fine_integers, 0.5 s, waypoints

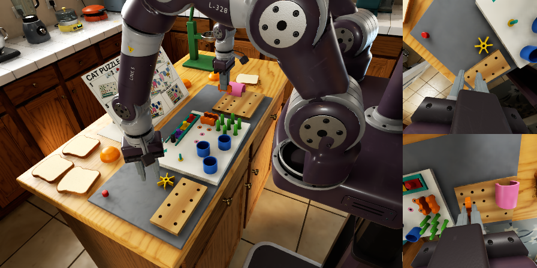R 456 -298 117, 0 -1 -100, 1 -100 1, 10. L 429 233 129, 0 0 -100, -77 -64 -1, 27. Base. Camera 56 564 640, 41 -66 -63, -87 -48 -6
45582,-29798,11732,31364,169,-51,983,42914,23340,12899,-28411,13289,-48,2679,0,0,0

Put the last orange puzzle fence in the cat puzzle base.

47191,-12466,10575,31369,708,-30,0,42972,23447,12853,-28420,13294,-49,2679,1,3,-2
